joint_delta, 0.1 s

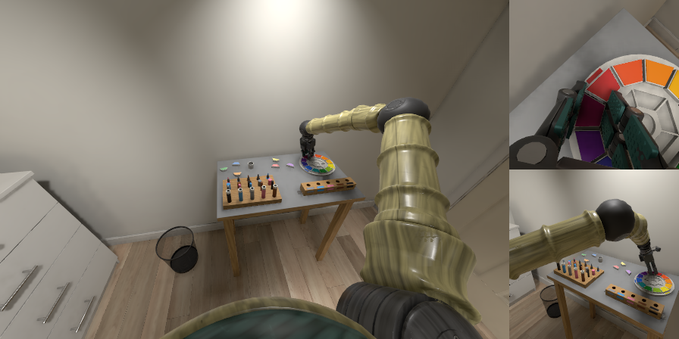R joints 118 53 25 68 -80 -54 -93, 827 -769 44, 13 -35 -93, -97 -22 -5, 34. Torso joints 605. Camera 128 -39 666, 71 -34 -62, -43 -90 0

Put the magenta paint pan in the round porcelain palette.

R497499501497505497495515
